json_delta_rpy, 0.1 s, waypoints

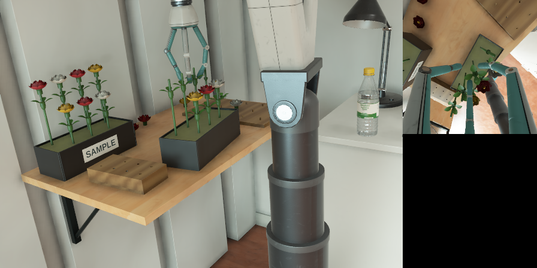R 377 -254 212, 0 0 -100, -100 4 0, 47, tips 0 -29 199, 26 15 200, -26 15 199. Base. Camera -235 845 498, 45 -82 -35, -89 -44 -10

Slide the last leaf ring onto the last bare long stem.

{"arm": {"position": {"x": 1.9, "y": -8.1, "z": 38.7}, "thumb": {"thumb_x": 0.0, "thumb_y": -0.1, "thumb_z": 0.0}, "index": {"index_x": -0.6, "index_y": 0.0, "index_z": -0.7}, "middle": {"middle_x": -0.2, "middle_y": 0.7, "middle_z": 0.1}}, "base": {"forward": 0.1, "left": 0.4, "turn_left": 0.0}}
